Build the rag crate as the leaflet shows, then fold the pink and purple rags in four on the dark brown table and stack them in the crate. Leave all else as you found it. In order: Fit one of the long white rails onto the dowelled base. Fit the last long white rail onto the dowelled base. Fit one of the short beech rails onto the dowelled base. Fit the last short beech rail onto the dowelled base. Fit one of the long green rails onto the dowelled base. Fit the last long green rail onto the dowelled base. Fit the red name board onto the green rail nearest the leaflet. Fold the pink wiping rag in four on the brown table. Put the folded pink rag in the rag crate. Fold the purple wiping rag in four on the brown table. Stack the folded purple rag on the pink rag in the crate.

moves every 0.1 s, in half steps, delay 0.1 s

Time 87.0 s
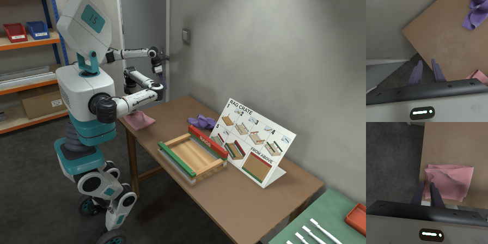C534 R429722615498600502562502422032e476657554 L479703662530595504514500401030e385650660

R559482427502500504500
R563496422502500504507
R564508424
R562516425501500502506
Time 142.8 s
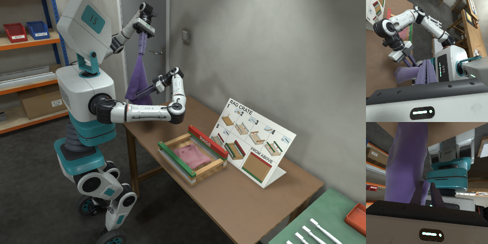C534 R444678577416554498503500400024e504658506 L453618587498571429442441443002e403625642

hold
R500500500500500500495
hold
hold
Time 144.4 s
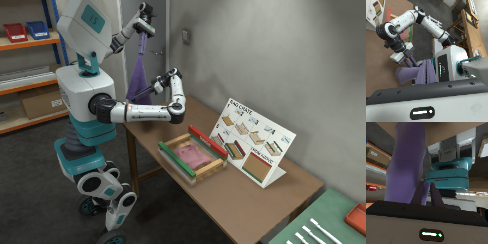C534 R443679577416554498503500400022e504658505 L453618587498571429442441443002e403625643

hold
hold
hold
hold
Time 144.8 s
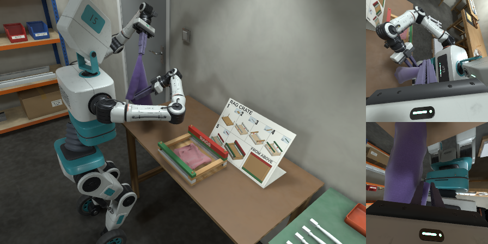C534 R443679577416554498503500400022e504658505 L453618587498571429442441443002e403625643

hold
hold
hold
hold
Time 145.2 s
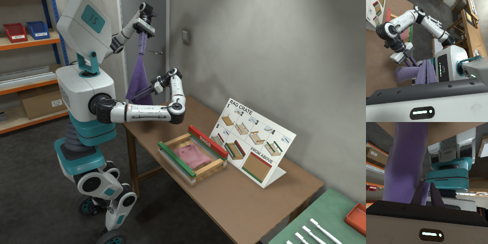C534 R443679577416554498503500400022e504658505 L453618587498571429442441443002e403625643

hold
hold
hold
R503498501500502500505
R515492503501510502500
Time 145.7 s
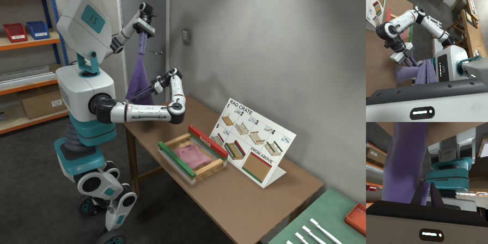C534 R443679577416554498502500400022e504658505 L453618587498571429442441443002e403625643

R529486503501518506504
R535482502500522509500
R535482502501522506500
R522490502500514504500
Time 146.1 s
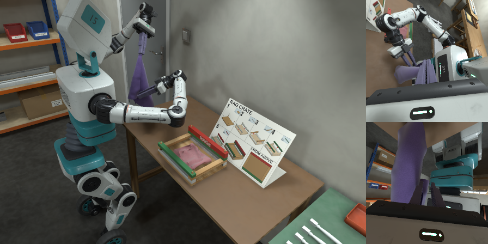C534 R449676578414551509489500401026e505658499 L453618587498571429442441443002e403625643

hold
R500500500500500500500
hold
hold
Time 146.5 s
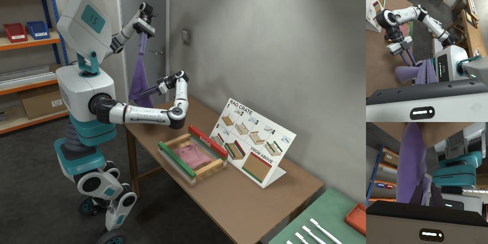C534 R451675578414550513485500401026e505658496 L453618587498571429442441443002e403625643

hold
hold
hold
hold
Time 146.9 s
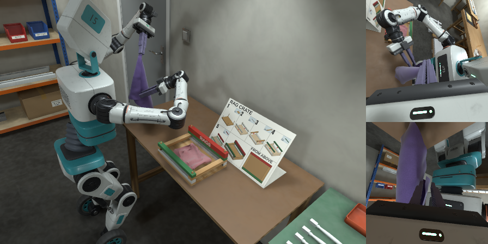C534 R451675578414550513485500401026e505658496 L453618587498571429442441443002e403625643

hold
hold
hold
hold
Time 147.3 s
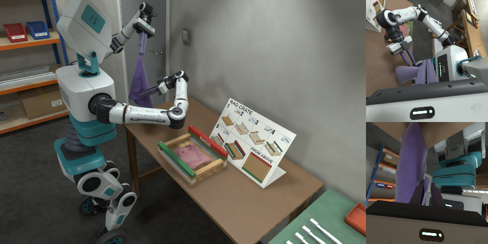C534 R451675578414550513485500401026e505658496 L453618587498571429442441443002e403625643

hold
hold
hold
hold
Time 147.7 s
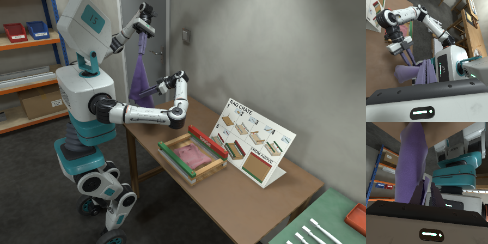C534 R451675578414550513485500401026e505658496 L453618587498571429442441443002e403625643

hold
hold
hold
hold
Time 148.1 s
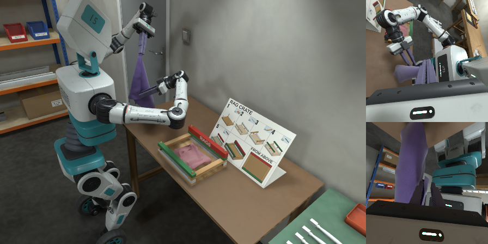C534 R451675578414550513485500401026e505658496 L453618587498571429442441443002e403625643

R494504505
R487508509
R481512507
R481512503
R482510500
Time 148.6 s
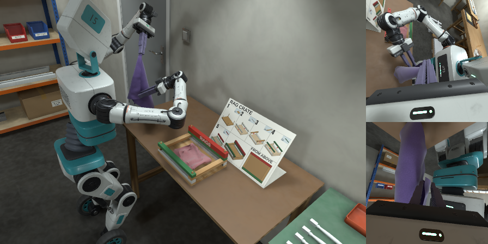C534 R448676579414550513485500401026e505659497 L453618587498571429442441443002e403625643

R482510500
R481510499
R483508498
R489506497
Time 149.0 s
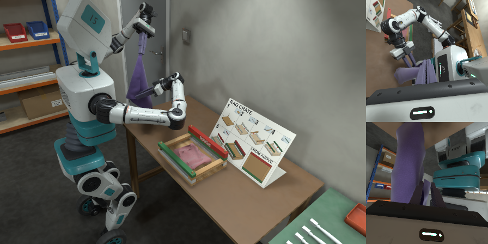C534 R445678579414550513485500401026e505660497 L453618587498571429442441443002e403625643

hold
hold
hold
hold
